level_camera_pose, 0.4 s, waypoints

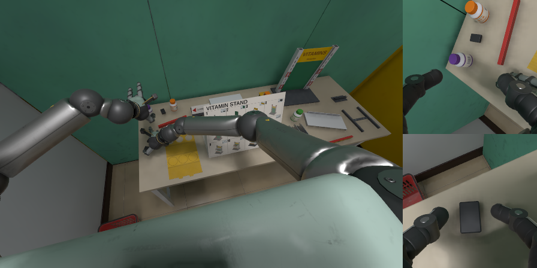R -293 730 389, -69 72 11, 15 -1 99, 43, tips 0 -31 145, 23 102 130, 0 29 147, -23 103 129. L -239 515 468, 3 71 71, 48 61 -63, 57, tips 0 38 145, 23 -103 129, 0 -36 147, -23 -102 129. Base. Camera 785, 0 84 54, 100 0 0
R427683347431572511515499599043t500500500i500500500m500500500r500500500 L440629367503571571548561437057t500500500i500500500m500500500r500500500 B500500500

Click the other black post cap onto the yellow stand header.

R426690347431572510514499599043i500502499m500499499r500499500
